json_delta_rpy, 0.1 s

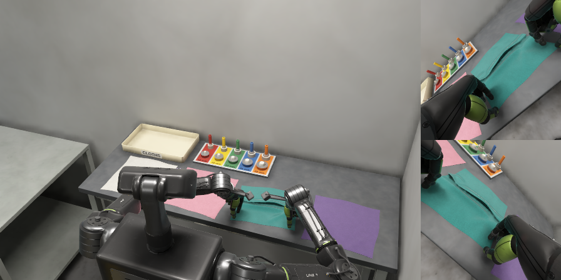R 531 -241 30, -11 -3 -99, 98 16 -12, 9, tips 15 30 124, 15 64 126, 6 44 74, -10 40 66, -21 39 60. L 513 -38 30, -11 1 -99, -99 13 11, 9, tips 15 -30 124, 15 -63 125, 6 -44 75, -10 -40 66, -22 -39 59. Base. Camera -571 -404 1172, 76 32 -57, 36 -93 -5

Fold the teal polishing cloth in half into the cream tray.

{"right": {"position": {"x": 0.3, "y": 0.0, "z": -1.2}, "rotation": {"roll": 0.0, "pitch": 0.0, "yaw": -0.3}, "grip": 0.13}, "left": {"position": {"x": 0.2, "y": 0.1, "z": -1.1}, "grip": 0.13}}
